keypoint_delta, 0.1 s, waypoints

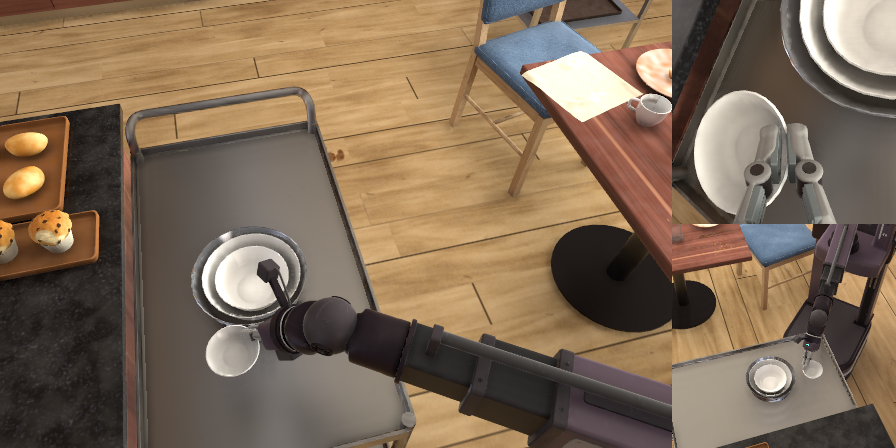R -131 769 360, -65 70 28, 67 37 64, 3. Camera 1757, 0 80 60, 100 0 0

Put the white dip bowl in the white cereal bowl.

R499497555503502502497498497
